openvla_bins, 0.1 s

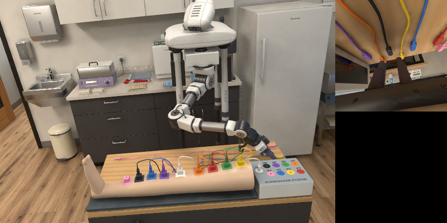R 517 218 1355, 75 60 28, -1 -42 91, 25. Base. Camera 1712, -9 -90 -42

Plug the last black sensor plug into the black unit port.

128 130 129 128 128 128 57 128 128 128
